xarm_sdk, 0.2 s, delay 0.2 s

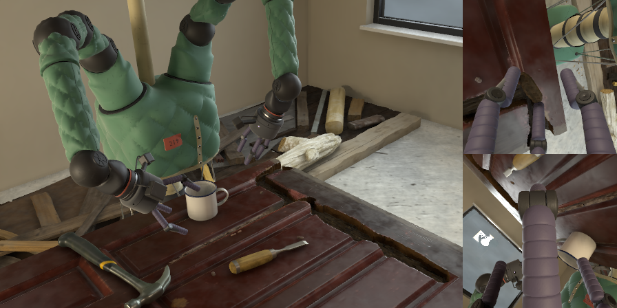R 629 -286 963, 16 73 -66, -14 -65 -75, 102. L 428 59 909, -40 -27 -87, -86 -23 46, 51. Camera 1487 -765 1575, -73 52 -44, 61 79 -7
right.set_servo_cartesian([628.8, -285.6, 962.9, -131.4, -0.1, -11.9])
right.set_gripper_position(850)
left.set_servo_cartesian([427.6, 59.1, 909.2, 152.1, -8.2, -70.9])
left.set_gripper_position(427)

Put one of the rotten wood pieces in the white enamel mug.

right.set_servo_cartesian([628.7, -285.5, 963.0, -131.5, -0.1, -11.9])
left.set_servo_cartesian([448.1, -54.1, 949.2, 144.6, -14.5, -51.7])
left.set_gripper_position(373)
